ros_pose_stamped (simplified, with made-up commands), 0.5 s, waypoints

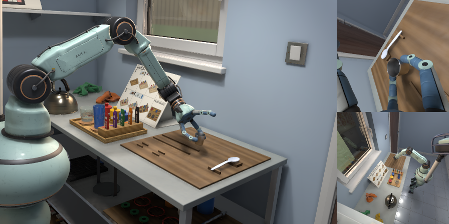R 571 -260 102, 3 -82 -57, -7 57 -82, 95, tips 0 -110 128, 24 14 148, -25 14 147. Base. Camera -384 -1124 560, 64 72 -28, 76 -65 5
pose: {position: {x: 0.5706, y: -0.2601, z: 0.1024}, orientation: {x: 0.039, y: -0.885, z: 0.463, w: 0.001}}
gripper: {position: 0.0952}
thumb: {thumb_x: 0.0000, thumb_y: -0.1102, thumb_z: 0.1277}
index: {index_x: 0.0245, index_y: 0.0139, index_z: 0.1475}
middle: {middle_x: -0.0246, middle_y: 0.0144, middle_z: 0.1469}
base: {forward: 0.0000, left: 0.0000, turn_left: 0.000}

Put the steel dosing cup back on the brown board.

pose: {position: {x: 0.5789, y: -0.2929, z: 0.0825}, orientation: {x: 0.010, y: -0.874, z: 0.485, w: 0.012}}
gripper: {position: 0.0801}
index: {index_x: 0.0158, index_y: 0.0131, index_z: 0.1450}
middle: {middle_x: -0.0159, middle_y: 0.0133, middle_z: 0.1443}
